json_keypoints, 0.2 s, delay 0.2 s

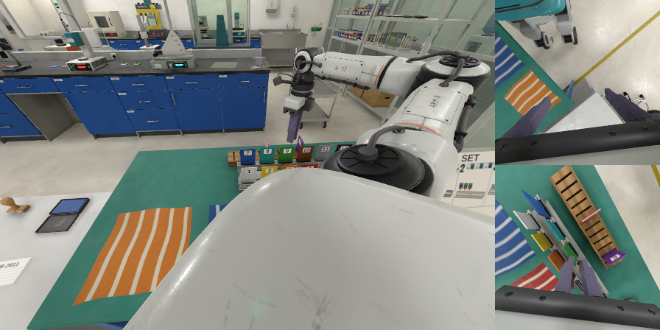R 225 -656 182, 0 0 -100, -16 -99 0, 18. L 406 173 338, 0 0 -100, 0 100 0, 128. Base. Head -62 42. Camera 109 -74 551, 35 -66 -67, -88 -47 0
{"right": {"points": [224.9, -656.7, 302.1, 227.9, -637.4, 182.2, 221.9, -674.8, 182.1]}, "left": {"points": [405.5, 172.9, 457.7, 405.4, 246.7, 337.6, 405.7, 98.7, 337.8]}, "base": [0.0, 0.0, 0.000], "head": [-1.082, 0.731]}

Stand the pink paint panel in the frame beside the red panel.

{"right": {"points": [263.4, -669.5, 301.9, 272.2, -652.8, 181.9, 255.4, -686.8, 181.9]}, "left": {"points": [405.6, 172.9, 457.7, 405.5, 246.8, 337.6, 405.8, 98.8, 337.8]}, "head": [-1.081, 0.731]}
